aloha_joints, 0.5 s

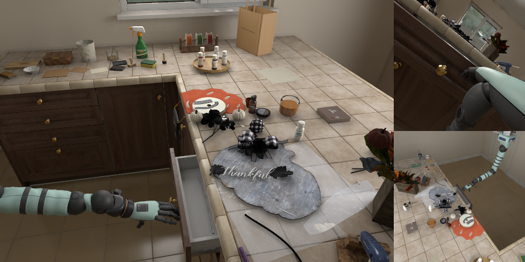R joints -78 7 74 0 -25 0, 99 565 797, 6 32 -95, 19 93 32, 96, tips 15 -30 113, 28 122 113, 5 123 114, -18 123 110, -43 117 92. Torso joints 446. Base. Camera 745 459 1672, -75 30 -59, 37 93 0
[-1.368, 0.130, 1.286, -0.006, -0.440, 0.004, 1.00, 0.015, -0.030, 0.113, 0.028, 0.122, 0.113, 0.005, 0.123, 0.114, -0.018, 0.123, 0.110, -0.043, 0.117, 0.092, 0.446, 0.000, 0.000, 0.000]

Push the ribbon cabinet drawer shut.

[-1.370, 0.422, 0.859, -0.003, -0.293, 0.001, 1.00, 0.015, -0.031, 0.112, 0.028, 0.123, 0.113, 0.005, 0.130, 0.111, -0.018, 0.123, 0.110, -0.044, 0.118, 0.091, 0.446, 0.000, 0.000, 0.000]
